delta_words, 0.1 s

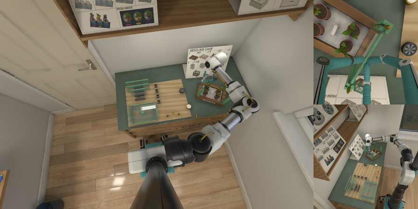R 426 990 601, -1 100 0, -93 -1 36, 4, tips 0 -9 196, 6 6 195, -5 6 195. Base. Camera 1161, -1 93 36, 100 1 0

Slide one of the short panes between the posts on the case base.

R right 0 open 2t500500500i501501500m499501500 B500500500
